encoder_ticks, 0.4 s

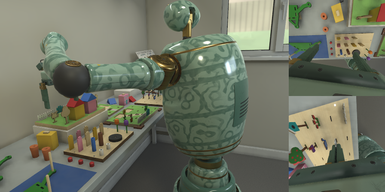R joints 106 64 -102 101 120 -97 -39, 504 -364 60, 0 0 -100, -97 -26 0, 3. L joints 131 84 -100 113 150 -134 79, 404 439 207, 0 0 -100, 0 -100 0, 110. Torso joints 243. Base. Camera -338 862 420, 61 -75 -25, -79 -62 -5
3257,2779,884,3195,3411,942,1603,3,3538,3009,910,3331,3753,518,2952,110,243,0,0,2048

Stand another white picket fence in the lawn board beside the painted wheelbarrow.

3287,2753,881,3314,3427,918,1754,0,3538,3009,911,3330,3753,518,2951,110,243,0,0,2048
